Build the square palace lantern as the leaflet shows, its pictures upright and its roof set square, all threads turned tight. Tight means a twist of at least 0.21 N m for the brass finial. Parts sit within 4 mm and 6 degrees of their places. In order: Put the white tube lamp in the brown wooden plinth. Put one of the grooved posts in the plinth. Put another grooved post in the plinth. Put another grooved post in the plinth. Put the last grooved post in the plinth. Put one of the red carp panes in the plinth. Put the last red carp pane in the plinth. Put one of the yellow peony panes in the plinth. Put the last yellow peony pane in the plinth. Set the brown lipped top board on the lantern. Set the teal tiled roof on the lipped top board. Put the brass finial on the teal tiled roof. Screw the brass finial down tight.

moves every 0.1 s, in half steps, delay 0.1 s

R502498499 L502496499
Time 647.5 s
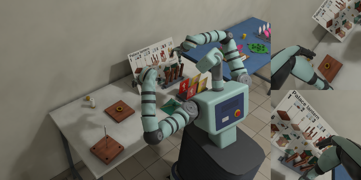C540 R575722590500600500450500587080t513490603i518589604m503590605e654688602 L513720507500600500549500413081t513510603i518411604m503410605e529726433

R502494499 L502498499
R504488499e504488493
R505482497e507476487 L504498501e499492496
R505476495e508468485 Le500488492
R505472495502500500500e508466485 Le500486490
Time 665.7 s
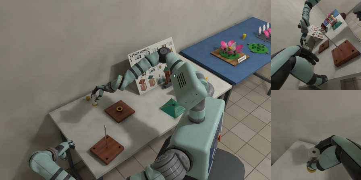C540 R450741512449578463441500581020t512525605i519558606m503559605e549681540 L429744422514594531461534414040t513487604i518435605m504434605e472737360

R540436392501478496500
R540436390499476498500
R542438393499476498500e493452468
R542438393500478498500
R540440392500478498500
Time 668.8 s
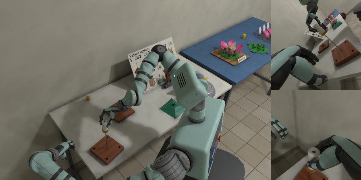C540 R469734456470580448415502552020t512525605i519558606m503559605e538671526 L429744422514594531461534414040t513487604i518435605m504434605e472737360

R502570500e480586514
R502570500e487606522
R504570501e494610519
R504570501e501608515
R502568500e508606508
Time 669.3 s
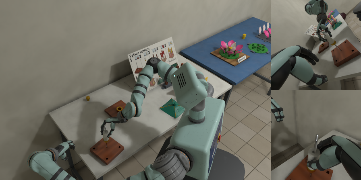C540 R469752456470580448414502552020t512525605i519558606m503559605e534695530 L429744422514594531461534414040t513487604i518435605m504434605e472737360

R504562501e513598505
R504546501e512568503
R504530501
R502512500
hold
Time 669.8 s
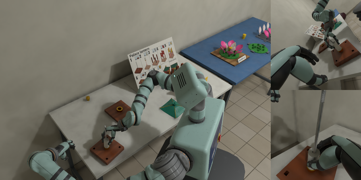C540 R469769456470580448414502552020t512525605i519558606m503559605e536716531 L429744422514594531461534414040t513487604i518435605m504434605e472737360

hold
Rt500507498i500496499m500497499
Rt500502500i500499500m500499500
Rt500499500i500501500m500501500
Rt500499500i500501500m500501500
Rt500498500i500502500m500502500
Rt500498500i500503500m500503500
Rt500493500i500505500m500506500
Rt500491499i499505500m500506500
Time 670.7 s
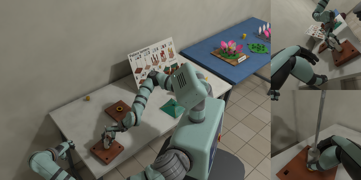C540 R469770456470580448415502552026t512522606i519561606m503561605e536716531 L429744422514594531461534414040t513487604i518435605m504434605e472737360

Rt500493499i499502500m500503500
Rt501497499m500499500
Rm500497500
hold
hold
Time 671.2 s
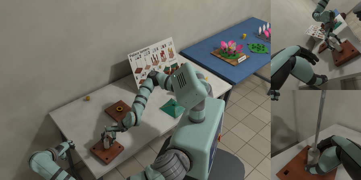C540 R469770456470580448415502552037t513515605i518564606m503565605e536716531 L429744422514594531461534414040t513487604i518435605m504434605e472737360

hold
R511484515t500498500i500501499m500502500
R520470529
R525460543
R530454556e539454546
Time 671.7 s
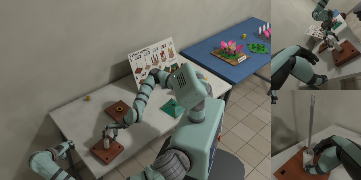C540 R472766461470580448415502552038t513514604i518565605m503565605e539714534 L429744422514594531461534414040t513487604i518435605m504434605e472737360

R533458580505502495500
R533466604510504492500
R530474618514506491500
R529478622517506490500e576442542
R529480622517506490500e573444531
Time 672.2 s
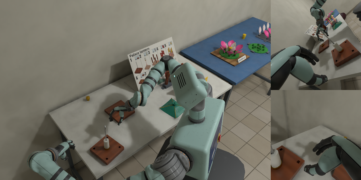C540 R480757487473585456416502555039t513513604i518565605m503565605e555701548 L429744422514594531461534414040t513487604i518435605m504434605e472737360

R527482621517508490500e570454525
R527484621517508490500e569464520
R529484622517506488500e568466516
R534484619517506488500e563470511
R539482616517508488500e560474506
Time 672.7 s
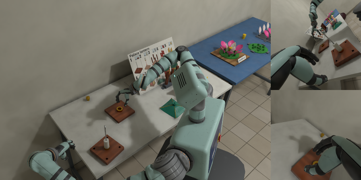C540 R488753521480593471420501560039t513513604i518565605m503565605e576688555 L429744422514594531461534414040t513487604i518435605m504434605e472737360

R547482614517508488500e561480504
R555482609515508487500e563484502
R562482605517508488500e562482498
R571484601518508486500
R578484596516508485500
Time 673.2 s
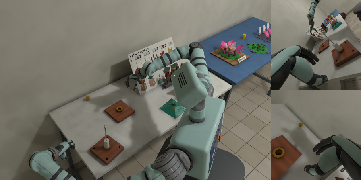C540 R502749549488598485424501565039t513513604i518565605m503565605e594682555 L430744422514594531461534414040t513487604i518435605m504434605e472737360

R581482591516508485500
R590482583518506486500
R595484578516506485500
R600484573515508487500
R601484567515508487500
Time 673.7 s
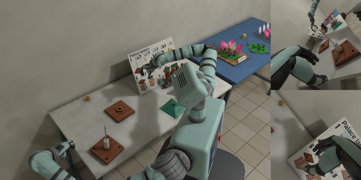C540 R528745576502600501429501571039t513513604i518565605m503565605e614681551 L430744422514594531461534414040t513487604i518435605m504434605e472737360

R604484565514508485500
R606484566514508485500
R606486564514506485500
R604492563514506485500e545504474
R598504562513508487500
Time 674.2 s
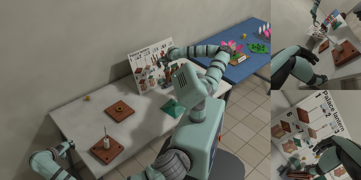C540 R558742594516598513434500575039t513513604i518565605m503565605e632680543 L430744422514594531461534414040t513487604i518435605m504434605e472737360

R588520555511506488500
R557536536
R527548517
R512546509
R509538504
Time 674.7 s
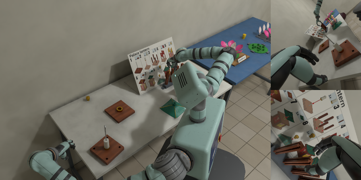C540 R574750605522596518436500577039t513513604i518565605m503565605e637681540 L430744422514594531461534414040t513487604i518435605m504434605e472737361

R508520502
hold
hold
hold
hold
hold
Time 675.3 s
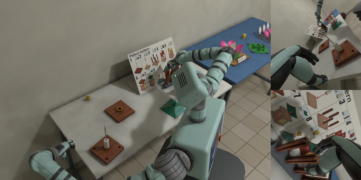C540 R576755606522596519436500577039t513513604i518565605m503565605e635681541 L430744422514594531461534414040t513487604i518435605m504434605e472737361

R499496498
R499496496
hold
R500496498
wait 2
Rt500506501i500498501m500497501
Rt500506500i501497500m500495499
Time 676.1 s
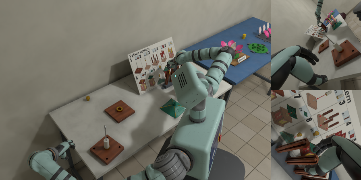C540 R575755606522596519436500577039t513513604i518565605m503565605e635681541 L430744422514594531461534414040t513487604i518435605m504434605e472737361

Rt500507500i501497500
Rt500508500i501496500m500495499
Rt501507499m500496499
Rt501507499i500497500
Rt501507499i500496499m500496499
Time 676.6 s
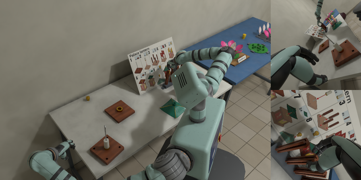C540 R575755606522596519436500577026t513522605i519561605m503560605e635681541 L430744422514594531461534414040t513487604i518435605m504434605e472737361

Ri500496500
Rt501505500m500497500
Rt501505500i500497500m500497500
Rt500506499i499496499m500497500
Rt499508498i499495499m500497500
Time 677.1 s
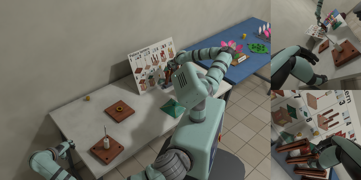C540 R575755606522596519436500577014t514529604i519557605m503555604e635681541 L430744422514594531461534414040t513487604i518435605m504434605e472737361

Rt499508498i499495499m500496500
Rt499508498m500497499
R500490498
R502478499t500508498
R502464499
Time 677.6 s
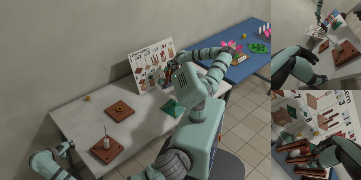C540 R575755606522596519436500577011t513531605i519555605m503555605e635681541 L430744422514594531461534414040t513487604i518435605m504434605e472737361

R500454498
R500450498t499506498m500495498e512504493
R503450497t499505498m500498499
R502462499i500499500
hold
